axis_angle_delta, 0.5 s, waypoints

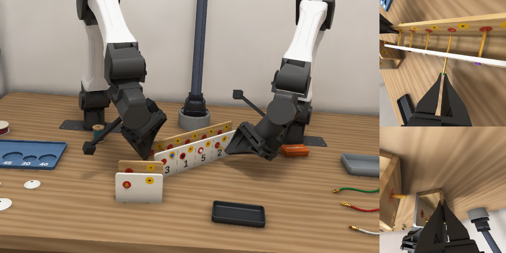R 296 -121 40, -36 41 -84, -77 -64 1, 6. L 251 92 49, 5 -57 -82, -54 67 -50, 8. Camera 1157 -17 509, -91 0 -41, -2 100 6

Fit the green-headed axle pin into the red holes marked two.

right position: 0.0 0.0 0.0; rotation: 0.71 0.54 -0.46 0.9; gripper: 0.0
left position: -0.9 -0.8 -0.1; rotation: -0.43 0.56 -0.71 1.1; gripper: 0.0
